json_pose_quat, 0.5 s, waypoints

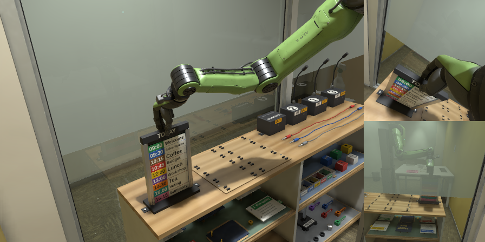R 464 -544 266, 0 -6 -100, -2 -100 6, 12, tips 14 33 124, 22 60 125, 6 60 124, -10 43 56. Base. Camera 913 246 698, -50 -76 -41, -82 57 -7
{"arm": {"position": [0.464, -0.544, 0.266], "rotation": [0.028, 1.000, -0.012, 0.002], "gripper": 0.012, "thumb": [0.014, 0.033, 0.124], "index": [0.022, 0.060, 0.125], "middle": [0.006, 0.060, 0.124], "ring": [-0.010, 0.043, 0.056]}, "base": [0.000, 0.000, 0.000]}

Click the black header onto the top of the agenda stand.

{"arm": {"rotation": [0.028, 1.000, -0.012, 0.003], "gripper": 0.020, "thumb": [0.014, 0.029, 0.123], "index": [0.022, 0.065, 0.125], "middle": [0.006, 0.065, 0.125]}, "base": [0.000, 0.000, -0.001]}
